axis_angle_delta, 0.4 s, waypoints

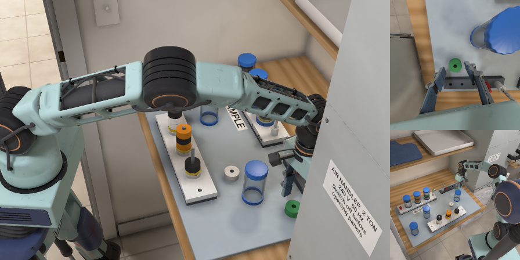R 648 62 67, 0 0 -100, -56 83 0, 57. Base. Camera 430 -692 989, -4 73 -68, 100 6 1

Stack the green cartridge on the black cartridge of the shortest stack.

position: 0.0 0.0 -2.6; rotation: 0.46 -0.56 -0.69 0.3
base: 0.0 0.0 0.0
